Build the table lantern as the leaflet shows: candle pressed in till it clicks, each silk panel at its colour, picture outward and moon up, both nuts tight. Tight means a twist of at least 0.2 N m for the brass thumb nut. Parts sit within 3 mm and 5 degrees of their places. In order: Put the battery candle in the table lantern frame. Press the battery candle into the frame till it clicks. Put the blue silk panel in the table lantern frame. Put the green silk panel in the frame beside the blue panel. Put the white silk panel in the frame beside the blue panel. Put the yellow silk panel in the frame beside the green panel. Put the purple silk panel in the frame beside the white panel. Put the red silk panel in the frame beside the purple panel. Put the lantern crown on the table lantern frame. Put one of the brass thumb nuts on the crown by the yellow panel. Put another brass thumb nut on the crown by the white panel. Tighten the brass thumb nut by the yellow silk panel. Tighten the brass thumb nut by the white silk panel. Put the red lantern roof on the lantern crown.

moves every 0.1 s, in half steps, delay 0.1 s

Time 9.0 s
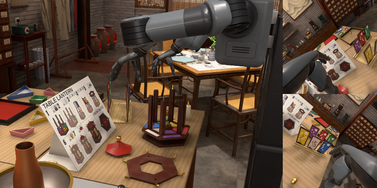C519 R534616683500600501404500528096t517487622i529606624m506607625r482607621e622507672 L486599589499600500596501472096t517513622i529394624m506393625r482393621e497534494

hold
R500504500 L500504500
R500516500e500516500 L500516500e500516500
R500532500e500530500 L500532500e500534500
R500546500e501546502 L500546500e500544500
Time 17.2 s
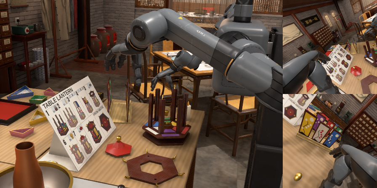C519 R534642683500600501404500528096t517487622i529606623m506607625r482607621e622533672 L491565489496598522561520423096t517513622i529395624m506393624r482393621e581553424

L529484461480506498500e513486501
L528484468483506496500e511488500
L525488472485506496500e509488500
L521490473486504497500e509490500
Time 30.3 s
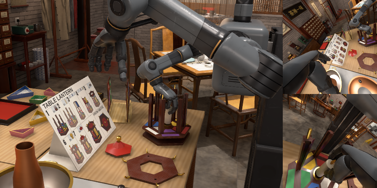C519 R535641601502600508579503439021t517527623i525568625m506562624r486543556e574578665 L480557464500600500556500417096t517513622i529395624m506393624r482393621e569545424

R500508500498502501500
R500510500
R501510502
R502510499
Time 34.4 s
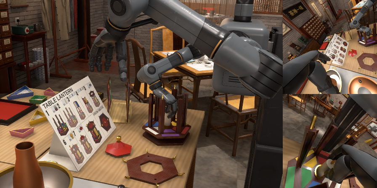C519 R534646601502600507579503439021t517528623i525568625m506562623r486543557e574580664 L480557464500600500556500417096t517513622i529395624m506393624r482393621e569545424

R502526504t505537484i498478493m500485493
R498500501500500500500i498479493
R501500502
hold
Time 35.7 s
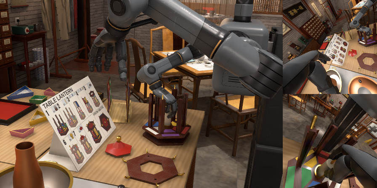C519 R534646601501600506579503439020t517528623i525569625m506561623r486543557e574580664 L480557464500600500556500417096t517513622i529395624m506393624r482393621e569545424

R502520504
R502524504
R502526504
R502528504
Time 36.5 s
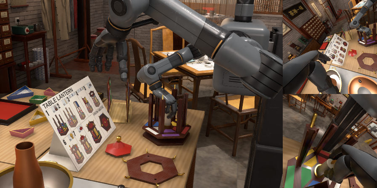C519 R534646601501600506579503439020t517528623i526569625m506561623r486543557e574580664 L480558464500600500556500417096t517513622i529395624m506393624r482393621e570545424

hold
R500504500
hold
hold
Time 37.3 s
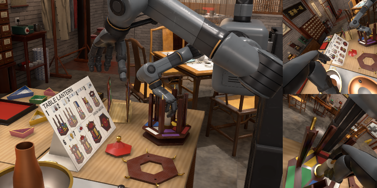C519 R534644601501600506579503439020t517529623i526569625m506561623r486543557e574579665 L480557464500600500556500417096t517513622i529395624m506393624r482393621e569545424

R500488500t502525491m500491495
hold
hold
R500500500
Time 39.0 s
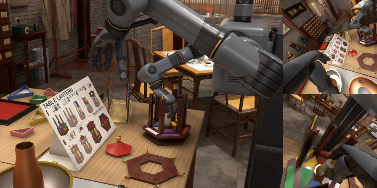C519 R534646601500600505579503439020t517528623i526569625m506561623r486543556e575580664 L480557464500600500556500417096t517513622i529395624m506393624r482393621e569545424

R501522502t506536484i498478493m500485493
R501526502t505536484m500486493
R499500503
hold
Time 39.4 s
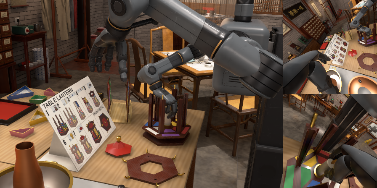C519 R534646600500600506579503439019t517529623i526569625m506561623r486543557e575579664 L480557464500600500556500417096t517513622i529395624m506393624r482393621e570545424

hold
hold
R503502501
hold
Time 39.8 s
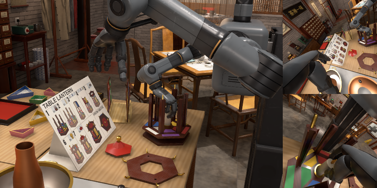C519 R534646601500600506579503439019t517529623i526569625m506561623r486543557e575580664 L480557464500600500556500417096t517513622i529395624m506393624r482393621e569545424

R501500502
R501494502
R501486502
R501480502t504529489i498481494m500489495r500500499
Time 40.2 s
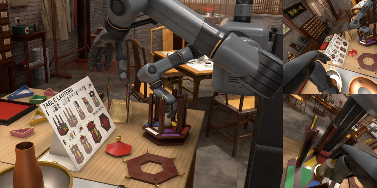C519 R534645601500600506579503439019t517529623i526569625m506561623r486543557e575579665 L480557464500600500556500417096t517513622i529395624m506393624r482393621e569545424

R500482500t503525491i499483495m500491496
R500490500
hold
hold
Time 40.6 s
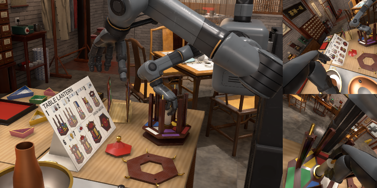C519 R534642601500600506579503439020t517529623i526569625m506561623r486543556e575578665 L480557464500600500556500417096t517513622i529395624m506393624r482393621e569545424

hold
R502502499
R502506499
R500510500
R500510500
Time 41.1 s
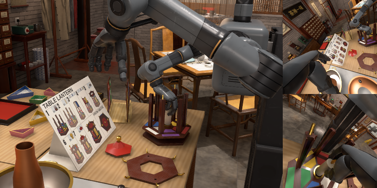C519 R534643601500600506579503439020t517529623i526569625m506561623r486543556e575578665 L480557464500600500556500417096t517513622i529395624m506393624r482393621e569545424

R500510500
R500510500
R500510500
R500510500
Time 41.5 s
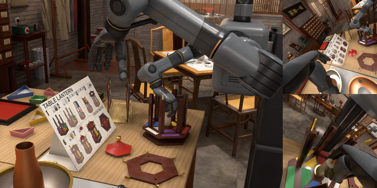C519 R534645601500600506579503439020t517529623i526569625m506561623r486543556e575579665 L480557464500600500556500417096t517513622i529395624m506393624r482393621e569545424

R500512500
R501514502t504527490i499482495m500490496r500500501
R501514502t504531488i498480494m500488495
R501500502t505536484i498478493m500486493
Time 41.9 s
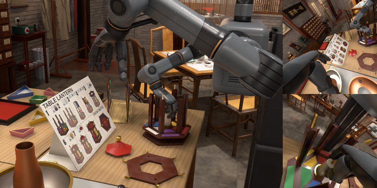C519 R534646601500600505579503439020t517529623i526569625m506561623r486543556e575580664 L480557464500600500556500417096t517513622i529395624m506393624r482393621e569545424

hold
hold
hold
hold
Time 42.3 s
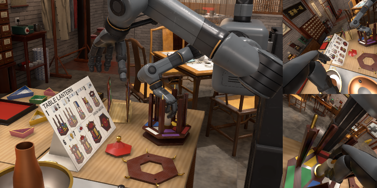C519 R534646601500600505579503439019t516529623i526569625m506561623r486543557e575579665 L480557464500600500556500417096t517513622i529395624m506393624r482393621e569545424

hold
R501504502
R501510502
R501516502
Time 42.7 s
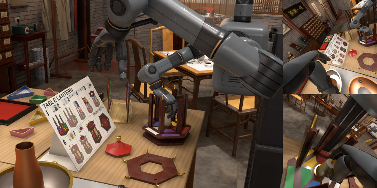C519 R534646601500600505579503439019t516529623i526569625m506561623r486543557e575579665 L480557464500600500556500417096t517513622i529395624m506393624r482393621e569545424

R501518502
R502520504
R502522504
R502524504
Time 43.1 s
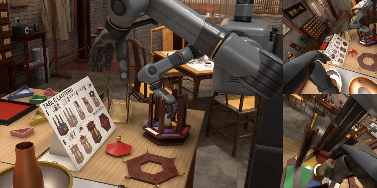C519 R534646600500600505579503439019t516529623i526569625m506561623r486543557e575580664 L480557464500600500556500417096t517513622i529395624m506393624r482393621e570545424

hold
hold
hold
R502524506
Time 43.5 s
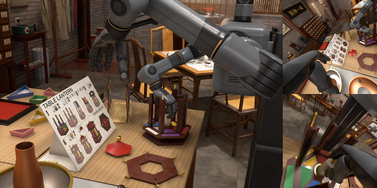C519 R534646600500600505579504439018t516529623i526569625m506560622r486543557e575580664 L480557464500600500556500417096t517513622i529395624m506393624r482393621e570545424

R502526506
R505528507
R505528507
hold
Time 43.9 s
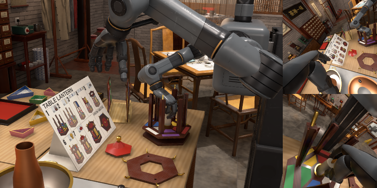C519 R534647601499600505579504439017t516530622i526569625m506559622r486543557e575580665 L480557464500600500556500417096t517513622i529395624m506393624r482393621e569545424

R505528507
R505528507
R505528507
R503528507t507534484i498475492m500493497
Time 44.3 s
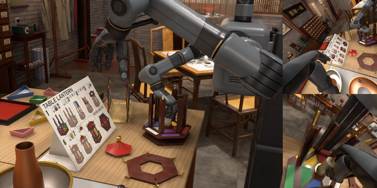C519 R534647601497600505579505439009t514534621i526570625m506550618r486543557e576580665 L481557464500600500556500417096t517513622i529395624m506393624r482393621e569545424

hold
R502528506
hold
hold
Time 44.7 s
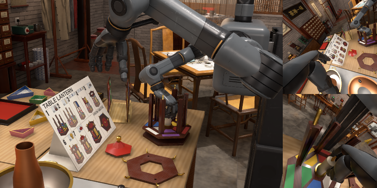C519 R534648601497600505579505439008t513535621i526570625m506548617r486543557e576580665 L481557464500600500556500417096t517513622i529395624m506393624r482393621e569545424

R503518507t507525490i498479494m500499500
R503510507t503510497i499492498
R501508506t500499500i500501500m500501500
R500508504t500499500i500501500m500502500
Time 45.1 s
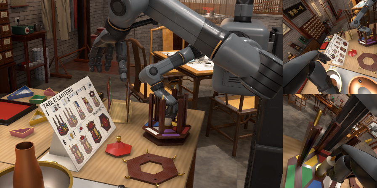C519 R535648601498600505579505439009t512534621i526571625m506548617r486543557e576580665 L480557464500600500556500417096t517513622i529395624m506393624r482393621e569545424

Rt500498500i500501500m500503500
R501504502t500497500i500502500m500503500
R501498502499500494500t501493501i500505500m500507502r500499501
R501492502t503485502i501509500m500519505r500499504
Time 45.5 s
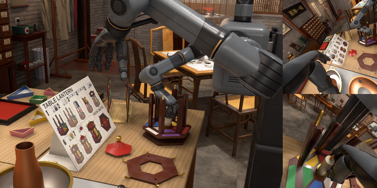C519 R535648602499600505579504439016t512530621i526574625m506553618r486543557e576580665 L480557464500600500556500417096t517513622i529395624m506393624r482393621e569545424

R502488504498500494500t504485502i501509500m500522506r500497507
R504484505496500495500i500504499m500518504r500498507
R505484507494500496500t502496501i500499500m500510502r500499505
R504486505496500495500i500497500r500500503
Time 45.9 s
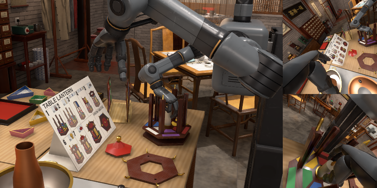C519 R536645602502600502579500439046t516516623i527581625m506576624r487540565e577579666 L480557464500600500556500417096t517513622i529395624m506393624r482393621e569545424

R502492504i500497500
hold
hold
hold
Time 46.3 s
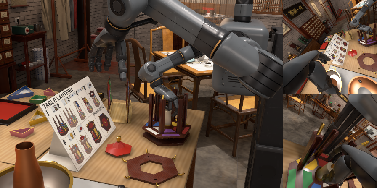C519 R536644603504600501579498439045t516516624i526578625m506577624r487540566e577578666 L480557464500600500556500417096t517513622i529395624m506393624r482393621e569545424

R500500496498500505500t500503500i500497500m500498500
R499500494497500508500t500505500i500495500m500496500
Rt500505500
Rt500505500i500495500m500496501
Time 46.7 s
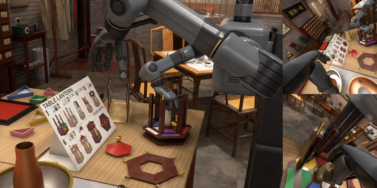C519 R536643602500600500579500439038t516520624i526574625m506574624r487540566e578578666 L480557464500600500556500417096t517513622i529395624m506393624r482393621e569545424

R502502499498500501500t500504500i500495500m500496501
Rt500504500i500495500m500495500
Rt500505500i500495500m500494500
Rt500505500i500495500m500494500
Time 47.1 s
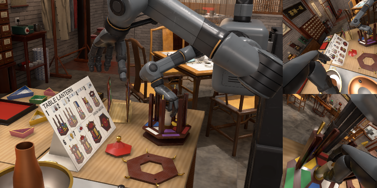C519 R536644602500600499579500439028t516524624i525568625m506568625r487540566e578578667 L480557464500600500556500417096t517513622i529395624m506393624r482393621e569545424

Rt501500500i500499500m500495500
Rt501509498i500497499m500497498
Rt502525493i499490497m500491496r500500498
Rt504538485i499483494m500485492r500500497
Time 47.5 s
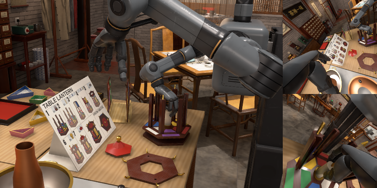C519 R536644602500600499579500439024t517526624i525567625m506566625r487540566e578578667 L480557464500600500556500417096t517513622i529395624m506393624r482393621e569545424

Rt505539483i498481493m500482491
Ri498479493m500480491r500500497
Rr500500497
hold
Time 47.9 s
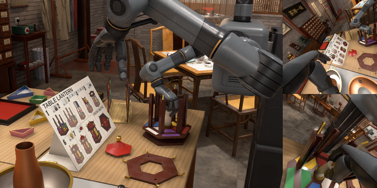C519 R536644602500600499579500439022t516527623i525567625m506566624r487541562e578578667 L480557464500600500556500417096t517513622i529395624m506393624r482393621e569545424

Rr500500497
hold
R500500500
R500504500r500501498
R500510500
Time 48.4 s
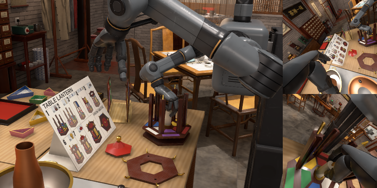C519 R536644602500600499579500439022t516527623i525567625m506566625r487541559e578578667 L480557464500600500556500417096t517513622i529395624m506393624r482393621e569545424

R500516500
R500518500r500501499
R501520502
R501522502
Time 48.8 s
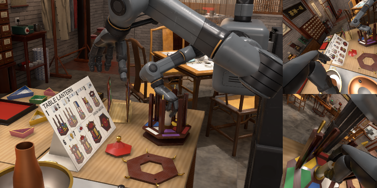C519 R536644602499600499580500439022t516527623i525566624m506566624r487542557e578578666 L480557464500600500556500417096t517513622i529395624m506393624r482393621e569545424

hold
hold
R501504502
R501506502
